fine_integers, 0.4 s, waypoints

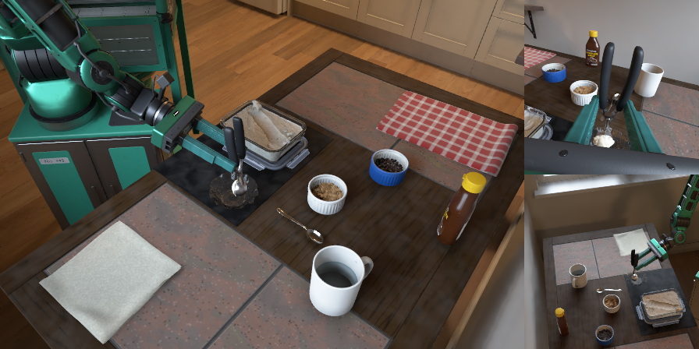R 625 412 905, 46 82 -34, 87 -49 -2, 42. Camera 1277 411 1506, -70 6 -71, 9 100 0
62521,41222,90519,-18886,-10770,-13090,4215

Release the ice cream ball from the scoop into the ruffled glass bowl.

62471,41169,90618,-18882,-10775,-13104,2899
